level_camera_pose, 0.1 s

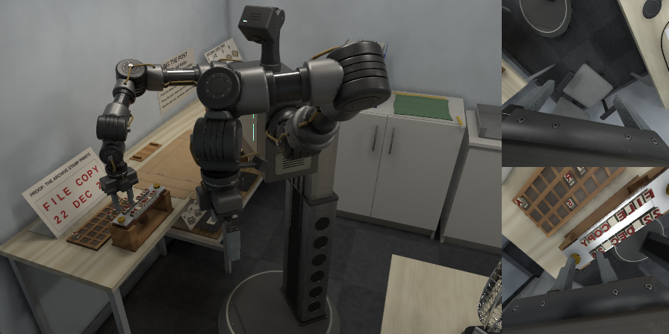R -444 818 1104, 0 100 0, 73 1 68, 39. L -60 523 605, 0 100 0, 33 0 -94, 110. Base. Camera 976, -1 52 85, 100 2 0
R389704526500600500573501568039 L485631401500600500533500406110 B500500500

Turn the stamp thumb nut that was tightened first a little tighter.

R391705532500600500536500593039
